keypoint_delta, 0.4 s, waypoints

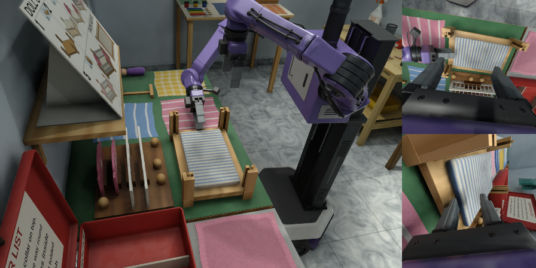R 35 712 932, 18 45 -87, 9 -89 -44, 43. L 118 466 866, -1 100 0, 18 0 -98, 94. Base. Camera 793, 3 63 77, 100 -5 0

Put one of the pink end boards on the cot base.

R496398622493529531496541513 L500500500
